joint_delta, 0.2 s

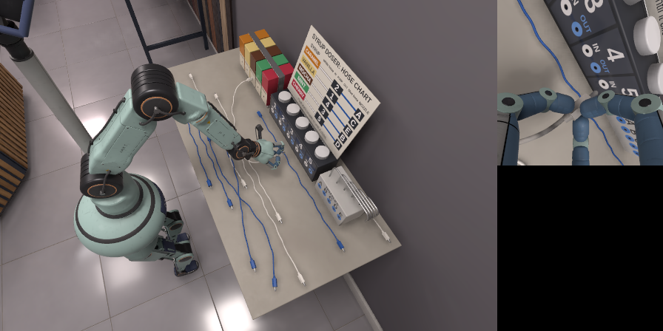R joints 9 31 119 -23 -20 73, 595 -62 118, 71 2 -71, 39 -84 37, 11, tips 0 -15 132, 8 4 129, -13 9 133. Torso joints 318. Base. Camera 246 -564 1086, 20 45 -87, 91 -40 -1

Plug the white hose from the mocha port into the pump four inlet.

R478570435511495489489t500505496i499499500m507493494 B500500500
